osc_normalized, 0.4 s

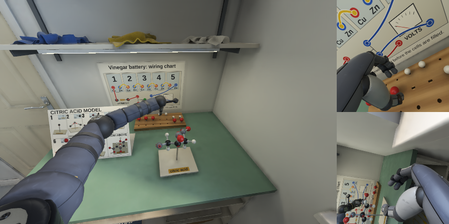R 311 -297 126, 45 87 22, 87 -36 -35, 40, tips 16 19 124, 24 75 126, 6 74 126, -10 40 66, -22 40 60. L 766 358 134, 22 13 -97, -78 -57 -26, 41, tips 15 -19 124, 24 -75 125, 6 -75 125, -10 -41 66, -22 -39 60. Base. Head 22 33. Camera 133 34 590, 78 31 -55, 37 -93 0

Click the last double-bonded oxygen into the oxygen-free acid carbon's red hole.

[0.000, 0.000, 0.000, 0.000, 0.000, 0.000, 0.16, 0.000, 0.000, 0.000, 0.000, 0.000, 0.000, 0.000, 0.000, 0.000, 0.000, 0.000, 0.000, 0.000, 0.000, 0.000, 0.013, 0.314, -0.135, 0.061, 0.063, 0.207, 0.14, 0.000, 0.000, 0.000, 0.000, 0.000, 0.000, 0.000, 0.000, 0.000, 0.000, 0.000, 0.000, 0.000, 0.000, 0.000, 0.000, 0.000, 0.000, 0.000, 0.000]
